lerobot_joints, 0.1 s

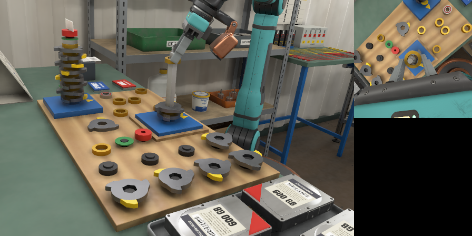R joints -42 -11 101 -24 77 -117, 516 289 1076, 43 -14 -89, -32 -95 0, 43. Camera 833 1107 1255, -35 -86 -38, -93 35 8
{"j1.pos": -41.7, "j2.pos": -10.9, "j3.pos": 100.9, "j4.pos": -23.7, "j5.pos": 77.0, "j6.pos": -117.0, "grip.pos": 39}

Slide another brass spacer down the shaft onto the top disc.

{"j1.pos": -41.6, "j2.pos": -11.3, "j3.pos": 105.7, "j4.pos": -23.9, "j5.pos": 72.6, "j6.pos": -115.2, "grip.pos": 28}
